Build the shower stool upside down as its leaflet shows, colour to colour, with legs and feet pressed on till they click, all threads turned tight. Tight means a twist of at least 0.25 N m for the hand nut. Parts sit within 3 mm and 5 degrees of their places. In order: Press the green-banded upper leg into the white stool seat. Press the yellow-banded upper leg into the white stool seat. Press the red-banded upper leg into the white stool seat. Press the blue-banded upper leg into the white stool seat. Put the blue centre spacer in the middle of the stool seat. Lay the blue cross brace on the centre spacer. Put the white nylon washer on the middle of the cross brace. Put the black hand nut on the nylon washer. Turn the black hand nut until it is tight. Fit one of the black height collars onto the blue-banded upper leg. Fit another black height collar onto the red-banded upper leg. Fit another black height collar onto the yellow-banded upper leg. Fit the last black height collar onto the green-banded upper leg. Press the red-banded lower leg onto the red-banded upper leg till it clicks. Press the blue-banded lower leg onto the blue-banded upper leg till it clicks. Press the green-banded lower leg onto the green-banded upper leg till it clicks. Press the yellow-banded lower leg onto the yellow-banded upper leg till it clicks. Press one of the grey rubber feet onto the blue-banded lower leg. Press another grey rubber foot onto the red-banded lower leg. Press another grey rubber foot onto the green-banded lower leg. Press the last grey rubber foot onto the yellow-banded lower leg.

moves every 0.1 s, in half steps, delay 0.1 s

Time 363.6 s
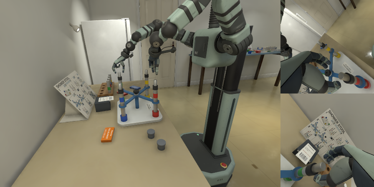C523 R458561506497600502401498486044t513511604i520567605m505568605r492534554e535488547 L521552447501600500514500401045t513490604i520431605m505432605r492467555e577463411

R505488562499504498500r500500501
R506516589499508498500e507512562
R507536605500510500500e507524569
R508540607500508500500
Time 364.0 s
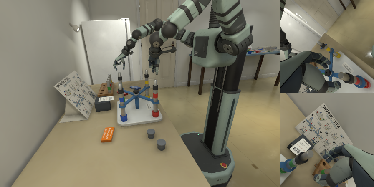C523 R459560519498600502401498490042t513512604i520567605m505566605r492534555e538486555 L521552447501600500514500401045t513490604i520431605m505432605r492467555e577463411

R509538604499508498500
R509536602499508498500 L503498498
R509536597500508500500
R508534593500508500500
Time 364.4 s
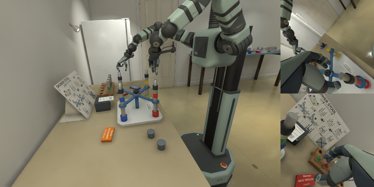C523 R460569541499600502400499496042t513512604i520567605m505566605r492534555e541490569 L521552447501600500514499401045t513490604i520431605m505432605r492467555e577463411

R506528575500506500500
R504520553500504500500
R503508527
R504500507500502500500
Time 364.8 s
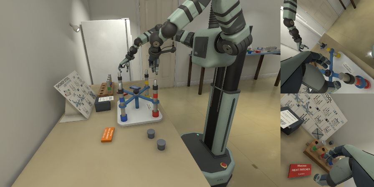C523 R460574555499600501400499500042t513512604i520567605m505566605r492534555e544494577 L521552447501600500514499401045t513490604i520431605m505432605r492467555e577463410

hold
R503498498
hold
hold
B501498505
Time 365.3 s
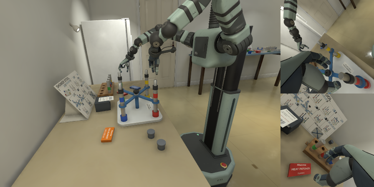C523 R461574556499600501400499500042t513512604i520567605m505566605r492534555e544494578 L521552447501600500514499401045t513490604i520431605m505432605r492467555e577463411

B506493518
B512485536
B518478552
B521474561
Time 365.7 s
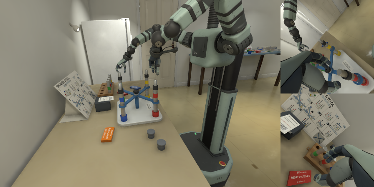C523 R453574547499600501400499493042t513512604i520567605m505566605r492534555e537494576 L521552442501600500521500402046t513490604i520431605m505432605r492467555e579463410

B522474564
B520476560
B517479551
B511486535
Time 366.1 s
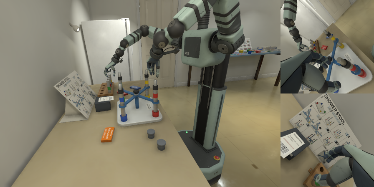C523 R434575524499600501403499476042t513512604i520567605m505566605r492534555e512494566 L519552433501600500538499407046t513490604i520431605m505432605r492467555e583463411

B505494516
hold
hold
hold
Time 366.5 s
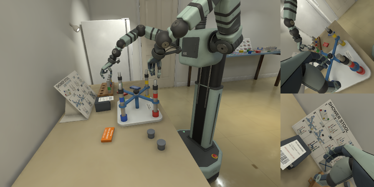C523 R431574517499600501404499472042t513512604i520567605m505566605r492534555e504494562 L520552430501600500542500409046t513490604i520431605m505432605r492467555e585463411

hold
hold
hold
hold
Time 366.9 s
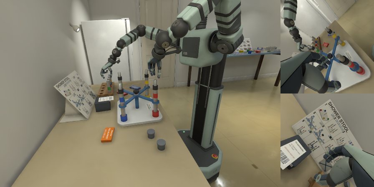C523 R431574517499600501404499472042t513512604i520567605m505566605r492534555e504494562 L520552430501600500542499409046t513490604i520431605m505432605r492467555e584463411

hold
hold
hold
R496500527500498500500
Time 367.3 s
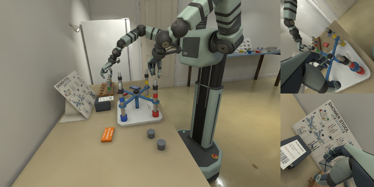C523 R431574517499600501404499472042t513512604i520567605m505566605r492534555e504494562 L520552430501600500542499409046t513490604i520431605m505432605r492467555e584463411

R489502555500496500500
R482504586500496500500
R480504597500494500500
R477504606500492500500
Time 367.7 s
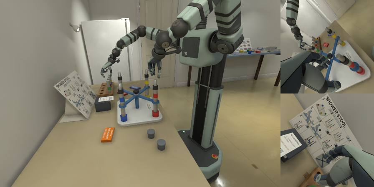C523 R428575530499600501405499469042t513512604i520567605m505566605r492534555e506495568 L520552430501600500542499409046t513490604i520431605m505432605r492467555e584463411

R476504609499492498500
R476504609499494498500
R478506605500494500500
R479514603500494500500
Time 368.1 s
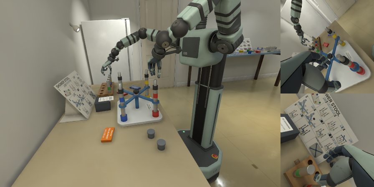C523 R422577552500600500407500464042t513512604i520567605m505566605r492534555e508499575 L520552430501600500542499409046t513490604i520431605m505432605r492467555e584463411

R482526589500494500500
R490536557
R498538526
R503524505
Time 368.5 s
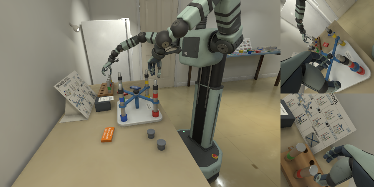C523 R419583568500600500408500461042t513512604i520567605m505566605r492534555e507507577 L520552430501600500542499409046t513490604i520431605m505432605r492467555e584463411

hold
hold
hold
hold
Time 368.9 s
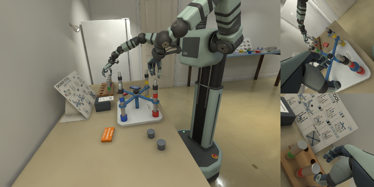C523 R419585568500600500408500461042t513512604i520567605m505566605r492534555e507509576 L520552430501600500542499409046t513490604i520431605m505432605r492467555e584463411

hold
R503496498
hold
hold
R503496498
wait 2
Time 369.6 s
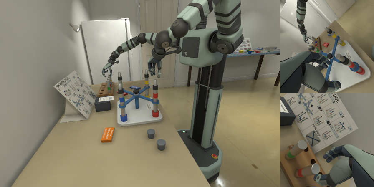C523 R419585568500600500408500461042t513512604i520567605m505566605r492534555e507509576 L520552430501600500542499409046t513490604i520431605m505432605r492467555e584463411

R505516497498498501500
R507532496
R506544498
R503544498
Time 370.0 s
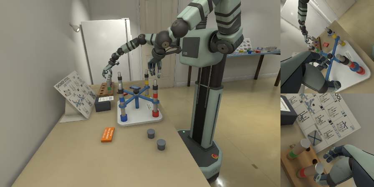C523 R419590567500600500408500461042t513512604i520567605m505566605r492534555e506512576 L520552430501600500542499409046t513490604i520431605m505432605r492467555e584463411

R504540499
R503530498t500502500i500498500m500498500
R503514498t500505500i500495500m500495500
Rt500508500i500492500m500492500
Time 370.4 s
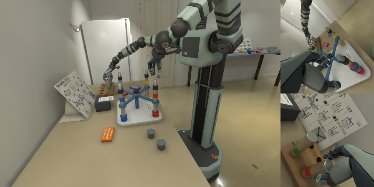C523 R419598567500600500408500460041t513512604i520566605m505565605r492534555e505518574 L520552430501600500542499409046t513490604i520431605m505432605r492467555e584463411

Rt500510500i500490500m500490500
Rt500511500i500489500m500490500
Ri500495500m500495500
Rt500499500i500497500m500499499
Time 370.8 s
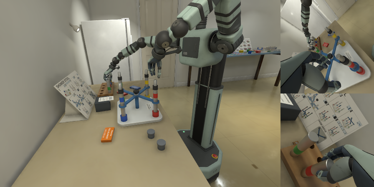C523 R419598567500600500408500461023t513521605i520555606m505556606r492534555e505518574 L520552430501600500542499409046t513490604i520431605m505432605r492467555e584463411

Rt500504498i499499499m500497498
Rt500509498i499497499m500495498r500500498
Rt501513497i499496499m500494498
Rr500500497
R504488499t501512497i499494499m499493498
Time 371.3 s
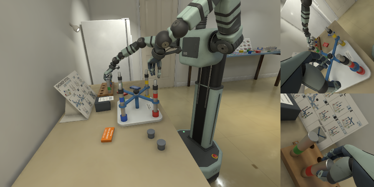C523 R419598567500600500408500461022t513521604i520555605m506556605r492534554e505518574 L520552430501600500542499409046t513490604i520431605m505432605r492467555e584463411

R504476499r500500498
R504454499r500500498
R503434498
R505424497r500500498
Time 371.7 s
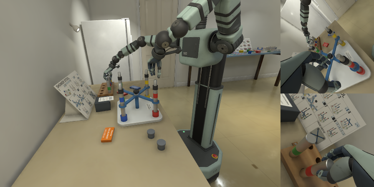C523 R419594567500600500408500461021t513521604i520554606m505556605r492534551e506515575 L520552430501600500542499409046t513490604i520431605m505432605r492467555e584463411

R510424493500498500500e510460512
R520414482500492500500r500501498e515452516
R531402470500486500500e525440520
R538394463502484499500e527436516
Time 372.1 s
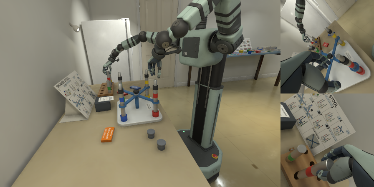C523 R421578566499600499409499458021t513521604i520554606m505556605r492534549e509504579 L520552430501600500542499409046t513490604i520431605m505432605r492467555e584463411

R545396459502482499500t500511497r500501498
R554414448500476500500
R565438435499472498500
R575456424499468498500
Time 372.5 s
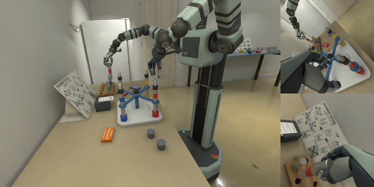C523 R429558557499600500416499446021t513521604i520554606m505556605r492536547e516492584 L520552430501600500542499409046t513490604i520431605m505432605r492467555e584463411

R580464421500464500500
R580470421500464500500
R581470420501464497500
R580470418501464497500e510486501
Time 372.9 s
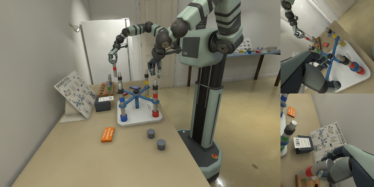C523 R445551541499600500431499427021t513521604i520554606m505556605r492536547e523487588 L520552430501600500542499409046t513490604i520431605m505432605r492467555e584463411

R580468418499464498500
R579470419499464498500
R579470419500464500500
R582470417500464500500
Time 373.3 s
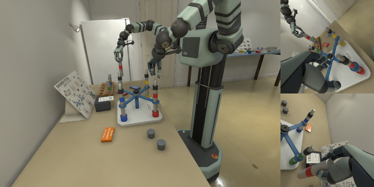C523 R461545525500600500452500412021t513521604i520554606m505556605r492536547e525483588 L520552430501600500542499409046t513490604i520431605m505432605r492467555e584463411

R581470420499466498500
R581470420499464498500
R580470421499464498500
R579470419499464498500
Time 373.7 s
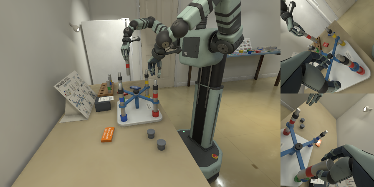C523 R477539508500600500476500403021t513521604i520554606m505556605r492536547e526478584 L520552430501600500542499409046t513490604i520431605m505432605r492467555e584463411

R580470418500464500500
R580470418498464501500
R581470420497464499500e487478451
R580472421499466498500e485480445
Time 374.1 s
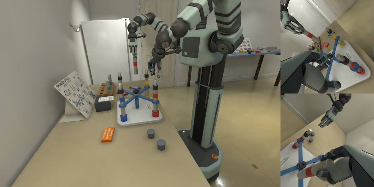C523 R493533491500600500502500400021t513521604i520554606m505556605r492536547e525471576 L520552430501600500542499409046t513490604i520431605m505432605r492467555e584463411

R581472420499466498500
R579472419499464498500
R579470419499464498500
R580470421498464501500
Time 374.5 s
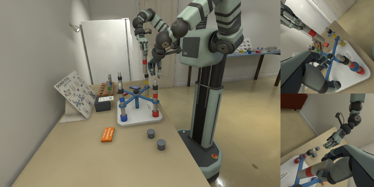C523 R509528474500600500527500404021t513521604i520554606m505556605r492536547e523466563 L520552430501600500542499409046t513490604i520431605m505432605r492467555e584463411

R580470421498464501500
R578472422499466498500
R572474428499468498500
R559478444499474498500
